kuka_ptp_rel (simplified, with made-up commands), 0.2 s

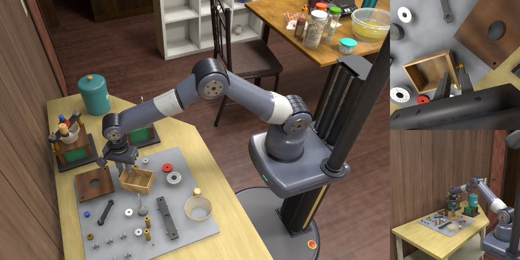R joints 8 61 48 0 70 -66, 669 -83 68, 1 0 -100, 85 -53 1, 21. Torso joints 590. Base. Camera 645 656 977, -22 -67 -71, -95 33 -1

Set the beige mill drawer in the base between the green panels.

GRIP(0.4)
